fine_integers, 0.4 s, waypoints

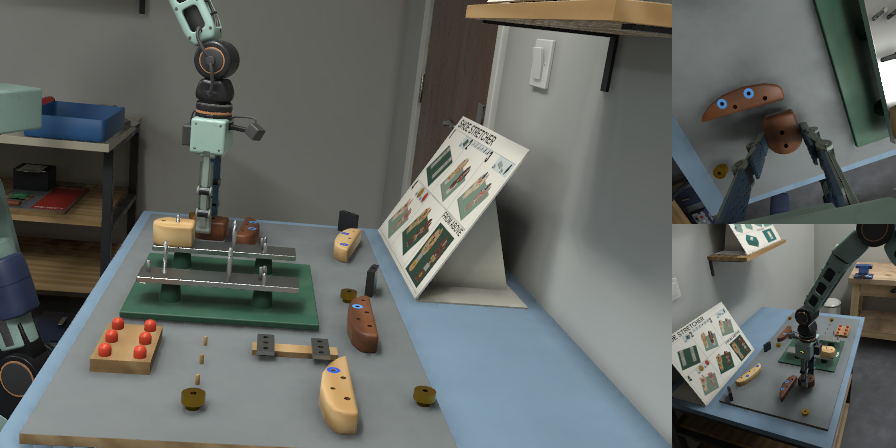R 493 112 863, 0 0 -100, 27 -96 0, 54. Base. Camera 1092 -1145 1229, -26 93 -25, 95 30 10
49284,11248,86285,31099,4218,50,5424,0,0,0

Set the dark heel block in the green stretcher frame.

50626,5450,93407,31067,4600,-20,4302,-3,0,0
